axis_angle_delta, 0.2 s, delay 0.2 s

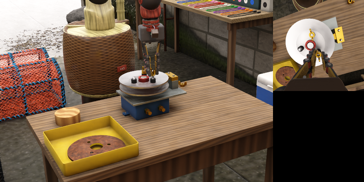R 685 -222 184, 1 0 -100, 51 86 1, 18. Base. Camera 1846 -1271 727, -71 59 -37, 65 76 -4

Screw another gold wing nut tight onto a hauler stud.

position: 0.0 0.0 -0.9; gripper: 0.0
base: 0.0 0.0 0.0
